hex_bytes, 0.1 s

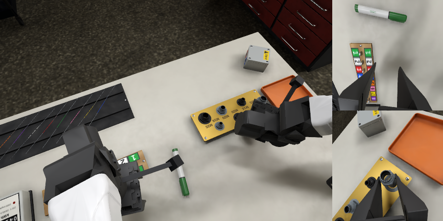R 285 564 325, 10 76 65, 94 15 -31, 33. L -72 510 63, 1 100 1, 20 1 -98, 51. Camera 612, -2 88 47, 100 3 0

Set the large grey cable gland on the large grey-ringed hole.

7E37F97E2816848736AFE80080080080080080051D
